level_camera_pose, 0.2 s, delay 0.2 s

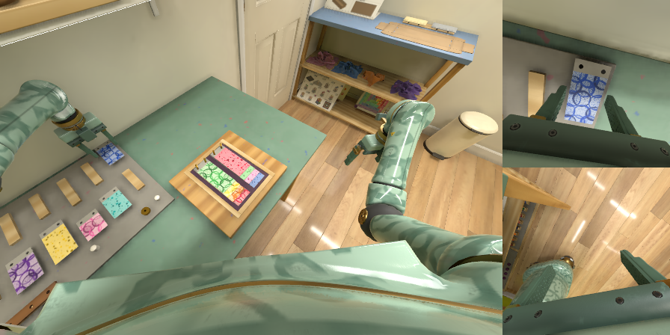R 415 517 342, 0 100 0, 99 0 11, 110. L -542 491 381, 0 100 0, 62 0 78, 65. Base. Camera 532, 0 86 52, 100 0 0
R604629336500600500599500511110 L364623345500600500562500578065 B500500500

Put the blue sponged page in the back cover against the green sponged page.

L365626345499600500562500578065
